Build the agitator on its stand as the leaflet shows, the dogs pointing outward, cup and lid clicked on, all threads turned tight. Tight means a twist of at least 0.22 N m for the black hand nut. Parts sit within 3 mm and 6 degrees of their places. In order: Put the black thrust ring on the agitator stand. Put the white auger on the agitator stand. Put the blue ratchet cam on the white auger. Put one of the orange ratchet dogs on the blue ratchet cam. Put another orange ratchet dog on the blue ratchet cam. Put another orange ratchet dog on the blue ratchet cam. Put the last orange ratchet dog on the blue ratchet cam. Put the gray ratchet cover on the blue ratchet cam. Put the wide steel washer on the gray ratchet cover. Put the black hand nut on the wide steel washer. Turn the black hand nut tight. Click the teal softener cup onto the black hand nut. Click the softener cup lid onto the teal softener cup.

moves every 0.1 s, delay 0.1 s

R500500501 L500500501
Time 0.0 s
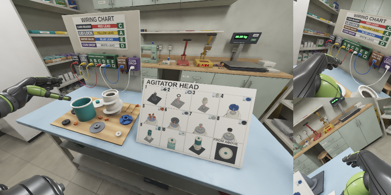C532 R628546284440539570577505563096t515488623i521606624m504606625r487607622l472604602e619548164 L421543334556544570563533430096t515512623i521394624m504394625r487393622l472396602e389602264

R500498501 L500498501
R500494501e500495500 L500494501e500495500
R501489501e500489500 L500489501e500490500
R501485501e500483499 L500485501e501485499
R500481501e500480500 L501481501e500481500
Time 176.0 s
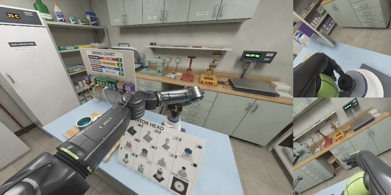C532 R628545284440539570577505563096t515488623i521606624m504606625r487607622l472604602e618548163 L547607372500600500554500416020t515478625i515429625m507456574r490460566l479461560e488555323

L498498500501542499500t500496499i501504499e455493517
Re500498500 L497498500501552499500t501488497i502511497m500500498r500500498l500500498
L497498499500555500500t501480495i502517495m500500497r500500497l501500497
L498498500500556500500t500480495i502518495m500500497r500500497
L499498500500554499500t499480495i502519495m500500497r500500497l501499497
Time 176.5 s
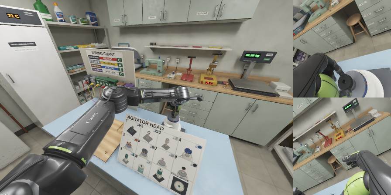C532 R628545284440539570577505563096t515488623i521606624m504606625r487607622l472604602e618547163 L547607372499600500486500401017t517476624i515431625m507456572r490460564l479461558e468553330

L498497500500550499500i503519495m500500497r500500497e473504502
L498497500501545499500m500500497r500500497l500500498
L498497500501541498500m500500497r500500497l500500498
L498497501500540498500
L498498501500540499500i503521494m500500497r500499497l500499498
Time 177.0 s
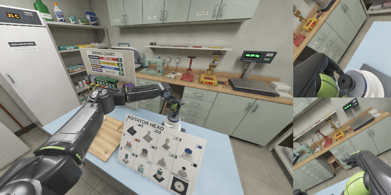C532 R628545283440539570577505563096t515488623i521606624m504606625r487607622l472604602e618547162 L547607371499600500414499448016t516474624i515430625m507456567r490460560l479460554e455557331

L498499499500492500500
hold
Li503520494m500499498r500499499l500499499
hold
hold
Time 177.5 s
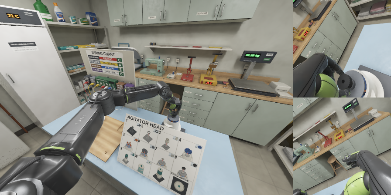C532 R628545283440539570577505563096t515488623i521606624m504606625r487607622l472604602e618547163 L547607371500600500411500455016t514474624i516430625m507456564r490459557l478459552e455558332

Lt502487497i501514497
Lt500496499i500504499
Lt500501500i500499500m500500501
Lt500503500i500497500
Lt500507500i500496500r500500501l500501501
Lt500508500i499494500m500501505r500502503l500500503
Lt501505500i499496500m500502507r500501506l500502505
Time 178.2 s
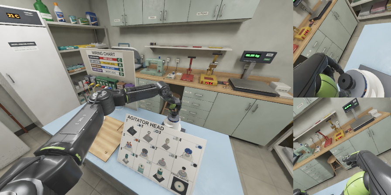C532 R628545284440539570577505563096t515488623i521606624m504606625r487607622l472604602e618547163 L547607371499600500411500455024t514479624i516425626m507455564r490458557l478459552e455558331

Li499499500m500501507r500501504l500501503
L500499499500497500500m499500505
L499499499500487500500m499500503r500500502l500500502
L499498499500477500500m500500502
L498498500500472500500r500500502
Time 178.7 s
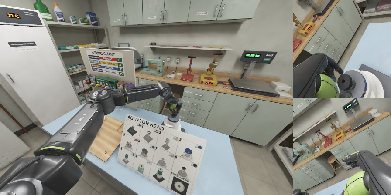C532 R628545283440539570577505563096t515488623i521606624m504606625r487607622l472604602e618547163 L547607371499600500420499440028t515483624i515423626m506457573r490460563l478460557e456556331

L499499499500474499500r500500503l501501502
L499499499501484499500l501501502
hold
hold
hold
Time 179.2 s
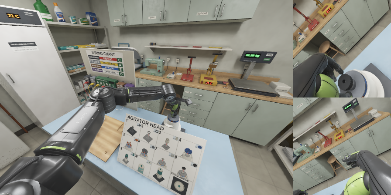C532 R628545284440539570577505563096t515488623i521606624m504606625r487607622l472604602e618547163 L547607371500600501437501422028t515483624i515423626m506457574r490460566l479461560e457555331

hold
hold
L498499499
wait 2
Lt500499500i500502500
L499499500t500495500i500506500
L500499500
L500500500t500495500i500506500
Lt500496500i500506500
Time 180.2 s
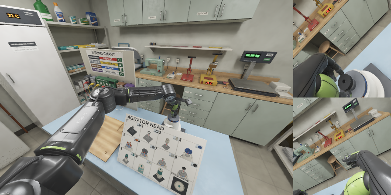C532 R628545284440539570577505563096t515488623i521606624m504606625r487607622l472604602e618547163 L547607371500600501437500422021t515479624i515428626m506457574r490460566l479461560e457555331

Lt500496500i500507500
L499499500500501500500t500493499i501509498r500500499
L498499500500508500500t502478494i504523492m500500498r500500497l500500498
L498499499500515500500t504465487i506534485m500500497l501500497
L498498499500518500500t504462484i506536483m500500497r500500497
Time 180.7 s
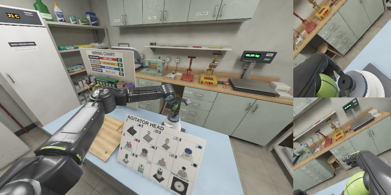C532 R628545284440539570577505563096t515488623i521606624m504606625r487607622l472604602e618547163 L547607372500600501429500430016t515476624i516432625m507457572r491460564l479461558e456556331

L499498499500519500500t504461484i506538482m500500497r500500497l501499497
L499498499500519500500t504462484m500500497e500504501
L499498499500519500500m500500497r499500497l500500498
L498498499500519499500m500500497r499500497l500500498
L498498499500519499500
